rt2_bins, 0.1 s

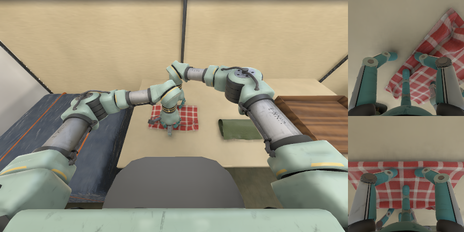R 592 -10 16, -1 0 -100, -55 -84 0, 44, tips 0 -30 146, 26 15 146, -27 15 147. L 445 20 16, 0 0 -100, 50 87 0, 44, tips 0 30 146, 26 -15 146, -26 -15 146. Base. Head 0 50. Camera 103 0 529, 64 0 -77, 0 -100 0

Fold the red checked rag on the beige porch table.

0 130 128 128 128 128 128 176 128 128 128 128 128 128 128 128 128 128 128 128 128 128 128 176 128 128 128 128 128 128 128 128 128 128 128 128 128 128
